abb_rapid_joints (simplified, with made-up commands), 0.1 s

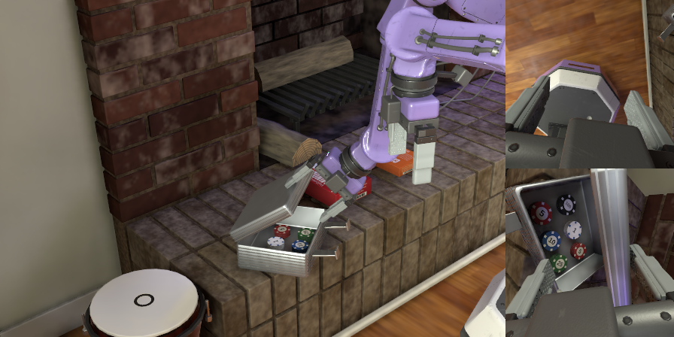R joints 125 -5 -4 120 17 44 -97, 512 -326 139, 62 -34 -71, 62 -35 71, 94. L joints 123 16 73 98 92 96 -134, 424 -17 371, 0 0 -100, 0 -100 0, 94. Torso joints 326. Camera 851 971 933, -15 -87 -47, -98 20 -5
T_ROB_R: MoveAbsJ [125.5,-5.1,-3.7,120.3,17.1,43.6,-97.3], v10, fine, tool0;
T_ROB_R: g_MoveTo 94.0;
T_ROB_L: MoveAbsJ [123.4,15.6,73.3,98.4,92.2,95.8,-133.9], v10, fine, tool0;
T_ROB_L: g_MoveTo 94.0;
Set_torso [326.0];

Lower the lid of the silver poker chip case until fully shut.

T_ROB_R: MoveAbsJ [119.5,-6.7,-2.2,120.4,15.5,50.0,-95.9], v300, fine, tool0;
